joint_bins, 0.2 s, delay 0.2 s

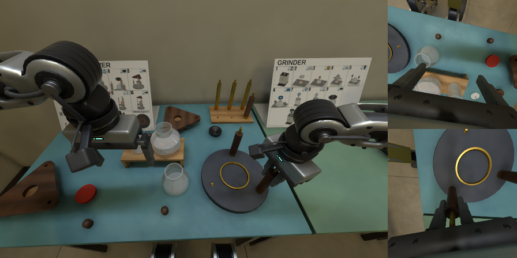R joints 91 63 -103 136 -99 81 -35, 302 -211 118, 0 0 -100, 95 32 0, 24. L joints 92 52 -83 135 -83 95 -96, 301 160 204, 0 0 -100, 0 100 0, 110. Torso joints 342. Base. Head 0 46. Camera 120 0 496, 69 0 -72, 0 -100 0

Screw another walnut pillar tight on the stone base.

122 128 134 128 127 131 214 0 128 128 128 128 128 128 128 255 128 128 128 128 128 128
